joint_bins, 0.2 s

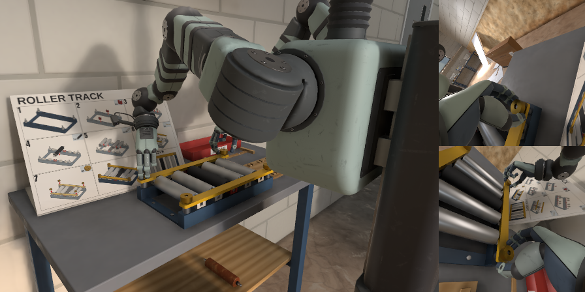R joints 134 20 3 114 -19 -7 -67, 473 -158 73, -1 0 -100, 54 84 0, 36, tips 13 15 104, 20 64 105, 5 64 105, -9 34 55. L joints 116 -18 10 68 45 -81 129, 476 143 74, -1 1 -100, 87 -50 -1, 23, tips 12 -22 105, 20 -58 106, 5 -56 105, -8 -34 50. Torso joints 712. Base. Camera -173 524 375, 67 -68 -29, -71 -71 2

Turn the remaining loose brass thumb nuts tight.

128 128 128 128 128 128 128 116 128 128 128 128 128 128 128 128 128 128 128 128 115 157 155 107 161 116 170 92 129 132 127 128 124 127 128 123 127 128 128 128 128 128 128 128
